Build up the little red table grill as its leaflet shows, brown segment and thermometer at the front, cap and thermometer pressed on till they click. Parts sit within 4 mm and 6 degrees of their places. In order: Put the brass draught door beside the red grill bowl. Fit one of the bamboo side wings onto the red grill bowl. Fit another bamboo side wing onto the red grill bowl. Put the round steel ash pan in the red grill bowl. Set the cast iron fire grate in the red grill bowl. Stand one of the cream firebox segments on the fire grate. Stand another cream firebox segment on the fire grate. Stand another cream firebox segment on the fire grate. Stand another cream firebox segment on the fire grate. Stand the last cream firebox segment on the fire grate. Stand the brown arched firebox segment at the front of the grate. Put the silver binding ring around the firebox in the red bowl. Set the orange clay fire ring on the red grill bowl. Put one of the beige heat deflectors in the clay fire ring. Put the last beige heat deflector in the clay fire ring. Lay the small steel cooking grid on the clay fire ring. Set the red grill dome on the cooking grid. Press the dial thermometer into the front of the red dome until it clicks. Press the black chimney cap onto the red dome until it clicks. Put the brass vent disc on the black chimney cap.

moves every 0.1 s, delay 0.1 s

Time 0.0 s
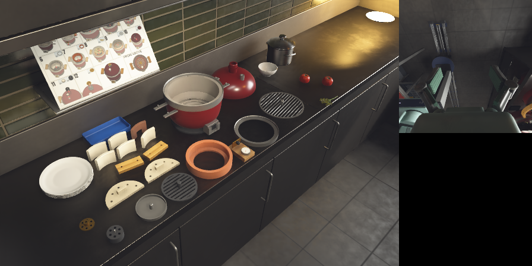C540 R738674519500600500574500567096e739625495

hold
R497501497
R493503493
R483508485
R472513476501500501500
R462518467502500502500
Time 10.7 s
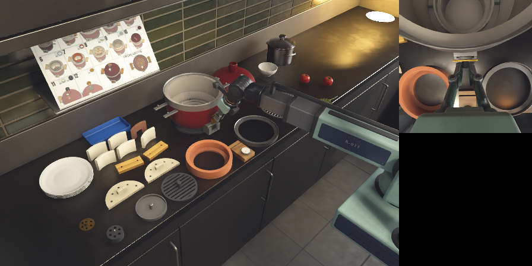C540 R520727543470589534574500567012e558676508

R499509501
hold
hold
hold
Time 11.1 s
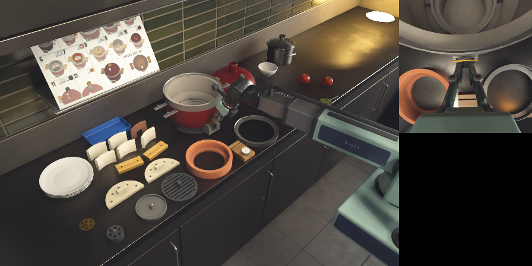C540 R520730544469589534574500567012e557679509

hold
R499500500
R498500501499500500500
R497501502
R497502503
R498503502
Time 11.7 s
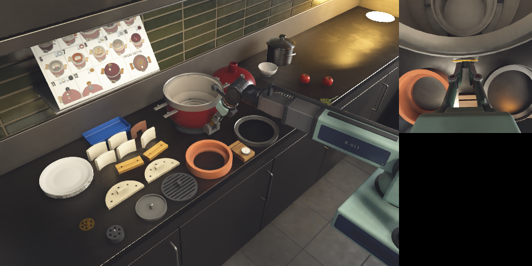C540 R519730544469589533574500567012e556680510

R499505501
R500506500
R500507500
R500506500
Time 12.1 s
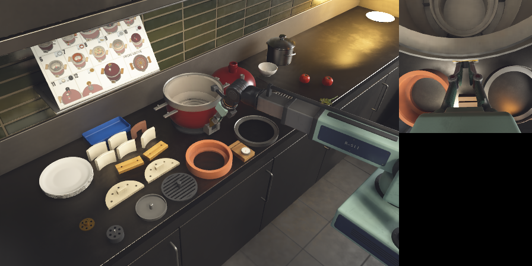C540 R519732544469589533574501567012e556681510

R500506500
R500506500
R501507499
R501507499
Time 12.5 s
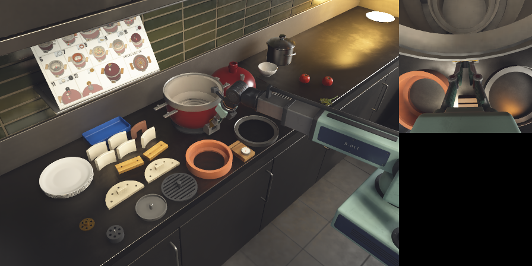C540 R519734544469589533574501567012e556682510

R501507499
R500507500
R500507500
R500507500
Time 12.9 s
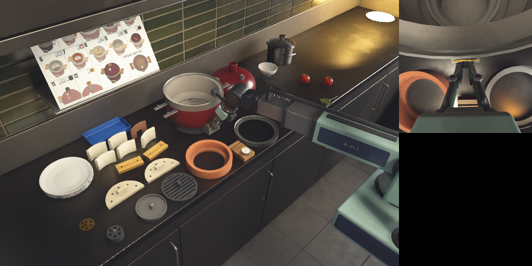C540 R519736544469589533574500567012e556684510

R500506500
R500506500
R500506500
R500507500
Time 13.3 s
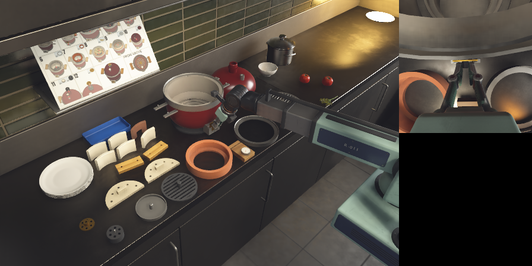C540 R519739544469589533574501567012e556687510

R500507500
R500506500
hold
R500500500
